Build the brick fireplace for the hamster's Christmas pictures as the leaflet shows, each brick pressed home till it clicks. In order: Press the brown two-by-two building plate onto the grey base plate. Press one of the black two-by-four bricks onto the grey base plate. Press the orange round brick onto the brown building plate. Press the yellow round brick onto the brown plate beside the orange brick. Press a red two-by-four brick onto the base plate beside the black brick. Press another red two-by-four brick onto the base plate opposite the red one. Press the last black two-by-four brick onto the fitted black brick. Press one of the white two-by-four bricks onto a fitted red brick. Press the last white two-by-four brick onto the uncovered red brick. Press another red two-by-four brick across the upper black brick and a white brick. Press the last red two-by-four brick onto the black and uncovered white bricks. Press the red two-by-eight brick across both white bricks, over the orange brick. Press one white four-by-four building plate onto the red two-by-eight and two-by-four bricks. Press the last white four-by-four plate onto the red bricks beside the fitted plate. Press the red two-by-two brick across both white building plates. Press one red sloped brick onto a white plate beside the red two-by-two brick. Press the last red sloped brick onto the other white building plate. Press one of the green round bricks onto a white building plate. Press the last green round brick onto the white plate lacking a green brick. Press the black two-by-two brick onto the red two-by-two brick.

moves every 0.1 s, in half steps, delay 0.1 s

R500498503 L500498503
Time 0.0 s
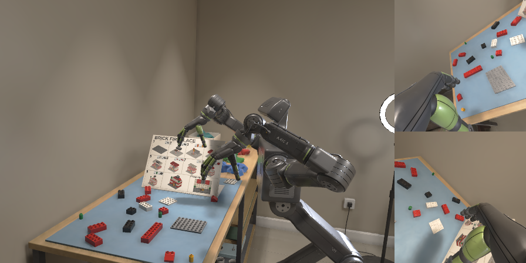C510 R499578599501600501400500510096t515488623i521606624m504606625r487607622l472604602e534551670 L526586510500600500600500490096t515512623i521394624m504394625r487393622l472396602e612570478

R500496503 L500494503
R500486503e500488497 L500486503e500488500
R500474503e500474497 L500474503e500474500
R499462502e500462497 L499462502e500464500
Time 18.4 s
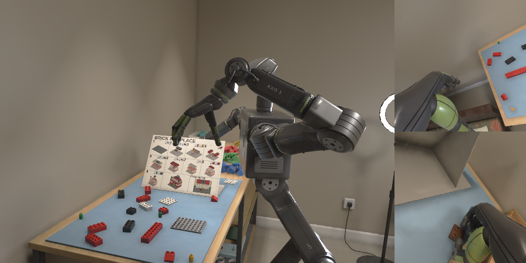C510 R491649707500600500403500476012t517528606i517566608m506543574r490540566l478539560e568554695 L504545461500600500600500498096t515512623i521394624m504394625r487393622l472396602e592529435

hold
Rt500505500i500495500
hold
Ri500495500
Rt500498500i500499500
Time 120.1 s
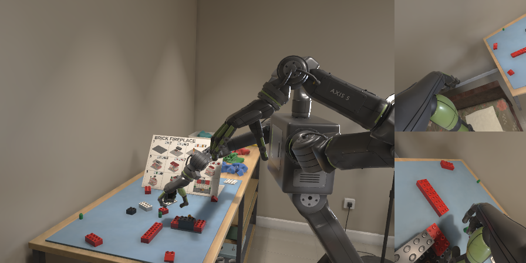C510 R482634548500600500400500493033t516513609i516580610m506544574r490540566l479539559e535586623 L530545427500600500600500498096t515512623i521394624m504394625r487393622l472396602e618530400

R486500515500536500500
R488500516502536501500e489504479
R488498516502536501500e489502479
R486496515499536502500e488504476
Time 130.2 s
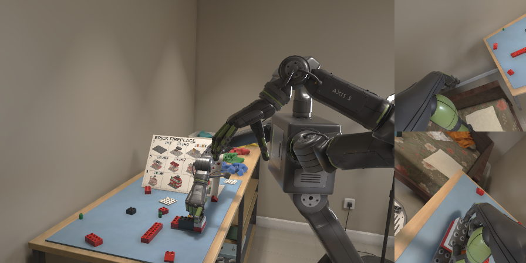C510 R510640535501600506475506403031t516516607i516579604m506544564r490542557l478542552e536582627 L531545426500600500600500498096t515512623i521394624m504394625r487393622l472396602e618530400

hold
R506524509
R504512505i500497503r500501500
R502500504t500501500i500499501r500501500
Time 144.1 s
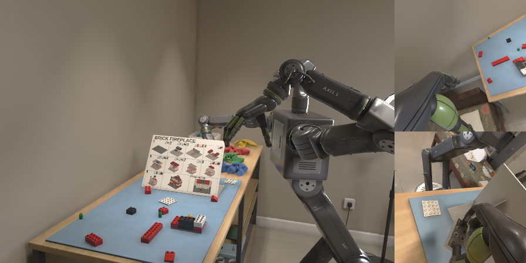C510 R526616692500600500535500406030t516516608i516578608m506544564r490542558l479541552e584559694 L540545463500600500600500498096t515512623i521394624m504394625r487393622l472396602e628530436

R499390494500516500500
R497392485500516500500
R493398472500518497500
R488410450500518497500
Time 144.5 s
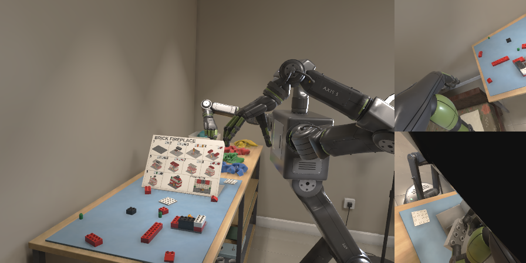C510 R526590691500600500521500402030t516516608i516578608m506544564r490542557l479541552e586554695 L540545463500600500600500498096t515512623i521394624m504394625r487393622l472396602e628530436

R481424430500518500500
R476446413500518500500e491486498 Le502500501
R474466402500518500500
R473482397500518500500
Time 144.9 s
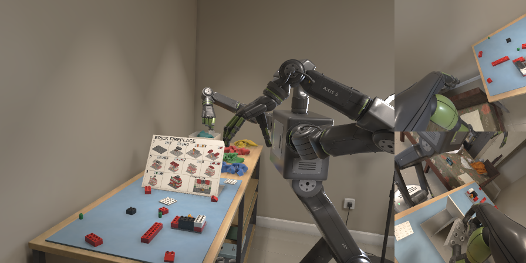C510 R522573677500600500508500400030t516516608i516578608m506544564r490542557l479541552e584551694 L540545463500600500600500498096t515512623i521394624m504394625r487393622l472396602e628530436

R472494395500518500500
R470500394497518500500
R470500394497518500500
R470500394499518502500
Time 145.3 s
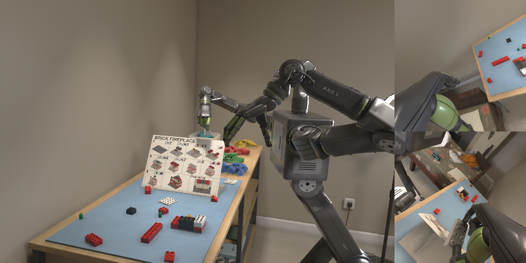C510 R516571654501600500495500400030t516516608i516578608m506544564r490542557l479541552e580551693 L540545463500600500600500498096t515512623i521394624m504394625r487393622l472396602e628530437

R472500395500518500500e459498484
R472500395500518500500e455492480
R473500394499516502500
R472500395499510502500
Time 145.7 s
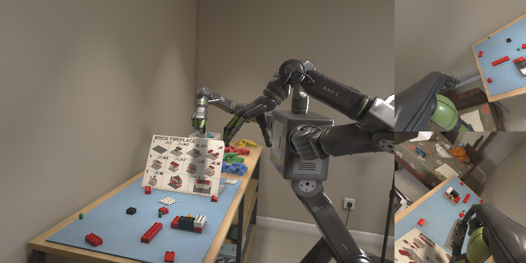C510 R510571631501600500482501402030t516516608i516578608m506544564r490542557l479541552e571550689 L540545463500600500600500498096t515512623i521394624m504394625r487393622l472396602e628530436

R472500395
R472500395499502502500
R472498395e435490450
R473498397e435484443
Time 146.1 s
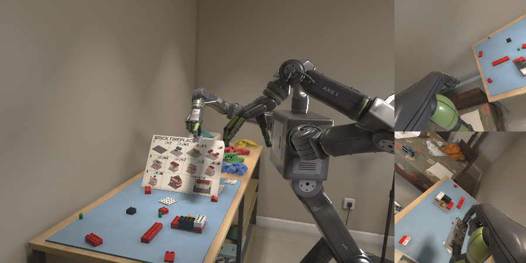C510 R505571611501600500477500403030t516516608i516578608m506544564r490542557l479541552e556550681 L540545463500600500600500498096t515512623i521394624m504394625r487393622l472396602e628530436

R473498397e436486436
R475500398e439490431
R473498397e443488426
R472498398e448488423
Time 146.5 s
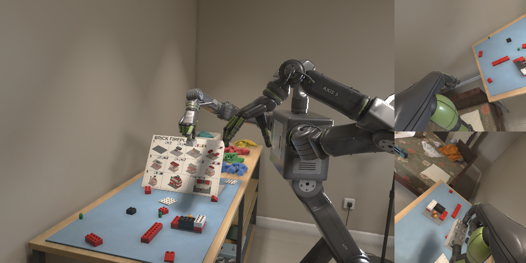C510 R498571585501600500477500403030t516516608i516578608m506544564r490542557l479541552e542547667 L540545463500600500600500498096t515512623i521394624m504394625r487393622l472396602e628530437

R473498397e452488415
R475508398e457494412
R475518401e462500411
R478536410e471510420
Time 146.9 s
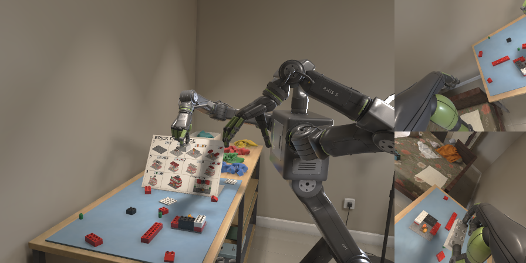C510 R491572561501600500477500403030t516516608i516578608m506544564r490542557l479541552e531544648 L540545463500600500600500498096t515512623i521394624m504394625r487393622l472396602e628530436

R481558423e480524434
R485580443
R489594462
R495600481
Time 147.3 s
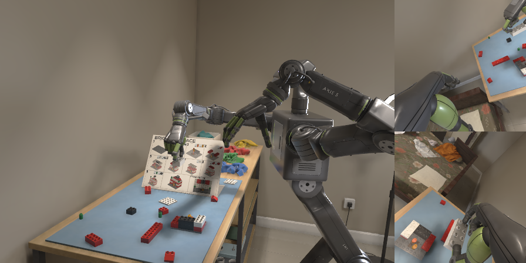C510 R487582545501600500477500403030t516516608i516578608m506544564r490542557l479541552e526549633 L540545462500600500600500498096t515512623i521394624m504394625r487393622l472396602e628530437

R499606494
R502608501e502550497
R503608502
R503604502
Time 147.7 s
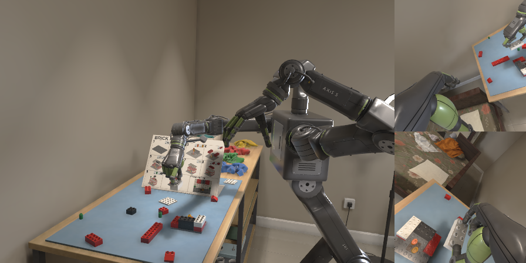C510 R486608541501600500477500403030t516516608i516578608m506544564r490542557l479541552e526561631 L540545463500600500600500498096t515512623i521394624m504394625r487393622l472396602e628530437

R503596502
R500574503
R502550504
R503524502
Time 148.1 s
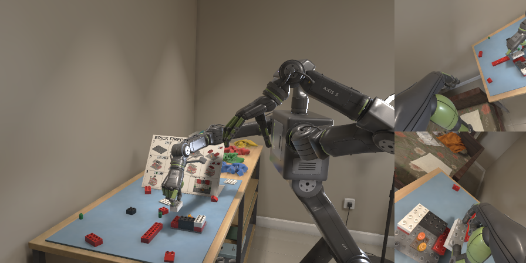C510 R486628541501600500477500403030t516516608i516578608m506544564r490542557l479541552e528572629 L540545463500600500600500498096t515512623i521394624m504394625r487393622l472396602e628530437

hold
hold
R502496501
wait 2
R503496502
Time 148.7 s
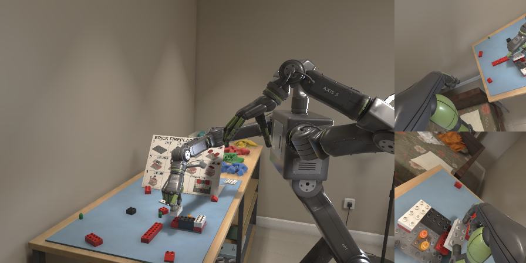C510 R486632541500600500477500403030t516516608i516578608m506544564r490542557l479541552e528574629 L540545463500600500600500498096t515512623i521394624m504394625r487393622l472396602e628529437

hold
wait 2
R502504504
R504512505
R505518504502502501500
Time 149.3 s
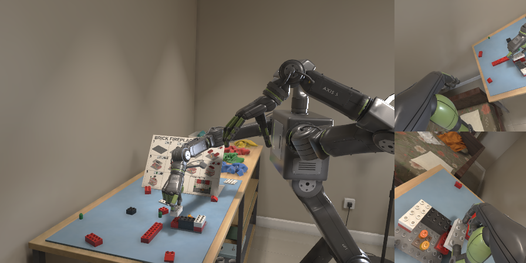C510 R486632541500600500477500403030t516516608i516578608m506544564r490542557l479541552e528574629 L540545463500600500600500498096t515512623i521394624m504394625r487393622l472396602e628529437

R503520502
R504518501
R506516502
R504512501
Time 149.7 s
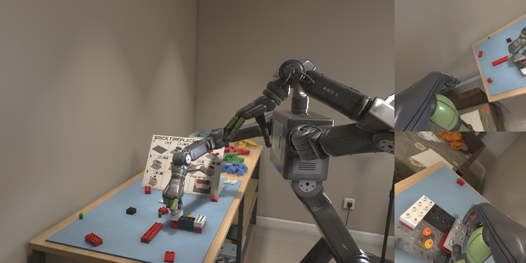C510 R487637541500600500476500403030t516516608i516578608m506544564r490542557l479541552e529577629 L540545463500600500600500498096t515512623i521394624m504394625r487393622l472396602e628529437

R503508500
R502502501
Re497494498
hold
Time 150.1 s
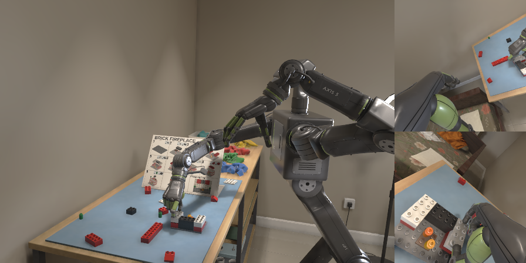C510 R487638541500600500476500403030t516516607i516578608m506544564r490542557l479541552e529578629 L540545463500600500600500498096t515512623i521394624m504394625r487393622l472396602e628529437

hold
R504510505
R505520506501500498500
R507528508
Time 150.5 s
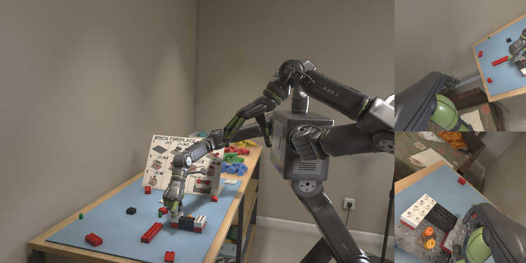C510 R487639541500600500476500403030t516516607i516578607m506544564r490542557l479541552e529577629 L540545463500600500600500498096t515512623i521394624m504394625r487393622l472396602e628530436

R506536509
R507542510504500498500
R507544510507498498500
R507544510511498496500
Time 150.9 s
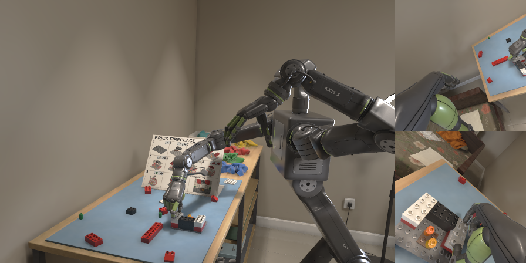C510 R487640542499600500475500403030t515517606i516580606m506544564r490542557l479541552e529578629 L541545463500600500600500498096t515512623i521394624m504394625r487393622l472396602e628530436

R507544510518498493500
hold
hold
hold
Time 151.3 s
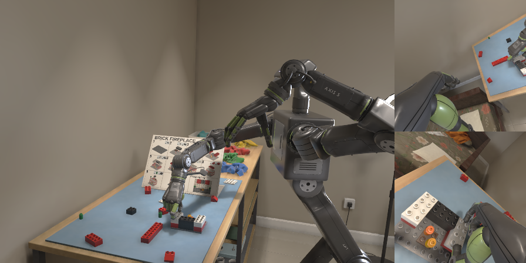C510 R487640541501600506476506403030t516516607i516579604m506544564r490542557l479541552e528577626 L541545463500600500600500498096t515512623i521394624m504394625r487393622l472396602e628530436

hold
R507528510
R505514506t500502500i500497502
R503502502t500501500i500499501
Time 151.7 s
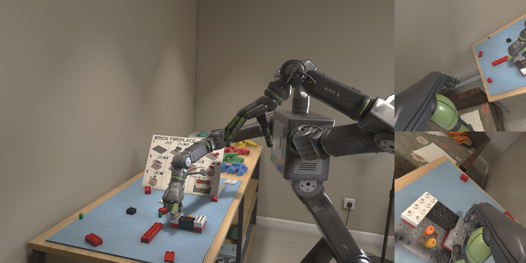C510 R487640541501600506476506403030t516516607i516579604m506544564r490542557l479541552e528577626 L541545463500600500600500498096t515512623i521394624m504394625r487393622l472396602e628530436

R504490501t500499500i500501502
R504486501t499497501i499503505
R503484500t499496503i500502505
R502482501i499502504m500499503r500500502l500499502
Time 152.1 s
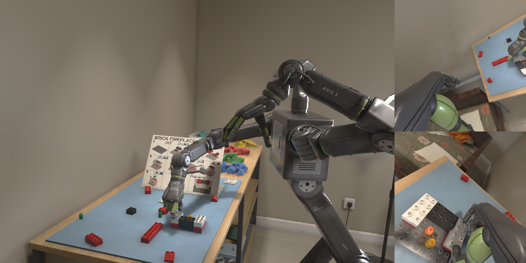C510 R487639541502600508476508403032t516515608i516580607m506544564r490542557l479541552e528576625 L540545463500600500600500498096t515512623i521394624m504394625r487393622l472396602e628530437

R502480501t500498503i500501503m500500506
R500486503t500499502m500499507r500499506l500499505
Rm500500506
Rm500500504r500500503
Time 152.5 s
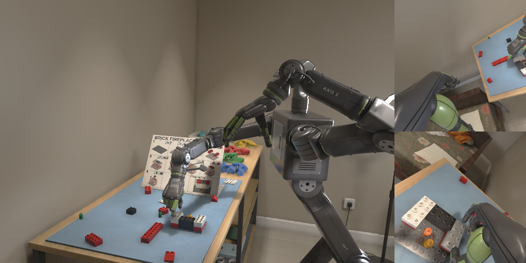C510 R487635541502600508477508403036t515512611i515582612m506543571r490541562l478539556e528574625 L540545463500600500600500498096t515512623i521394624m504394625r487393622l472396602e628530437

Rr500500502l500500502
R502494501t501506495i501493495m500500502r500499503l501500502
R502478501t502512495i502487496m500500501e496480502
R503458502e494472505
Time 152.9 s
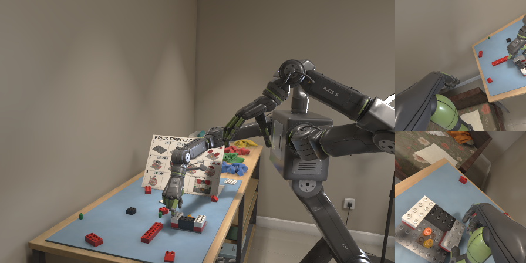C510 R487635541502600508477508403031t516515609i516578609m506543574r490540565l479539559e528574625 L540545463500600500600500498096t515512623i521394624m504394625r487393622l472396602e628530437

R503448502t501509498i500494499
R502452501i500497499
R502468501t499498499i500497499m500500499r500500499
Rt500497500i501497500m499500500r499500500
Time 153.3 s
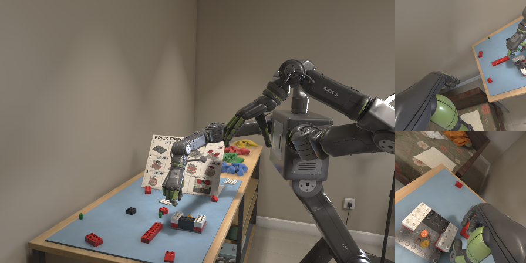C510 R487625541502600508477508403015t517526606i517569608m506543574r490540566l479539559e526568627 L540545463500600500600500498096t515512623i521394624m504394625r487393622l472396602e628530437

Rt500501500m500500501r499500500
Rm500500501r500500501
Rt501504500i500499500r501500500
Rt500501499i500497499m500500499
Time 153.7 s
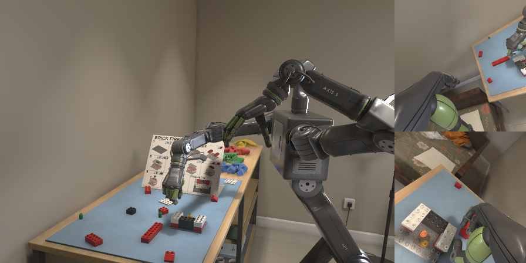C510 R487625541502600508477508403014t517526606i518566608m506543575r490540566l479539559e526568627 L540545463500600500600500498096t515512623i521394624m504394625r487393622l472396602e628529437

Rt500502500i499500500
R503500502t500501500i500498500r500500499
Rt500500501i500501500r499500500
Rt501500500
Ri500501500
hold
